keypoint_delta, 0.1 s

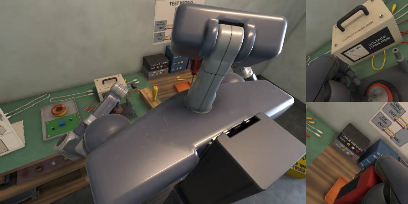R 279 468 743, 0 100 0, -49 0 87, 36, tips 16 13 124, 20 64 127, 3 64 126, -13 57 122, -28 56 109. L -180 694 610, 0 100 0, 62 0 -79, 12, tips 15 -28 124, 15 -66 125, 6 -44 74, -10 -40 66, -21 -39 60. Base. Camera 789, 6 73 68, 100 -8 0

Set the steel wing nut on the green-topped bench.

R500499500492500513507500487t502536490i500477492m501487494r500500500 L507502493498499508501499492t499500500i500501500m499500500r500500499l501500500 B500500500
